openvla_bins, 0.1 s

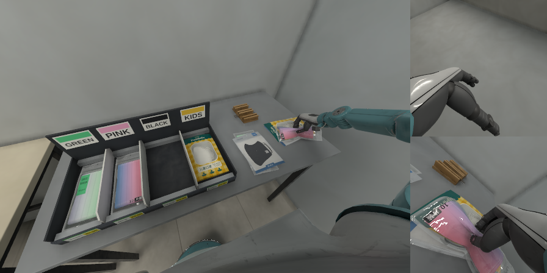R 497 -36 739, -2 60 80, -16 -79 59, 4, tips 15 36 122, 21 54 124, 4 56 124. L -332 -103 -173, 19 -87 46, 96 25 9, 96, tips 15 12 123, 21 -106 124, 4 -106 125. Base. Head -20 48. Camera 555, 0 -67 -74

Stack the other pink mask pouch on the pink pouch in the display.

128 128 128 128 128 128 0 127 125 129 128 130 130 128 128 128 128 128 128 128 128 128 255 128 128 128 128 128 128 128 128 128 128 128 128 128 128
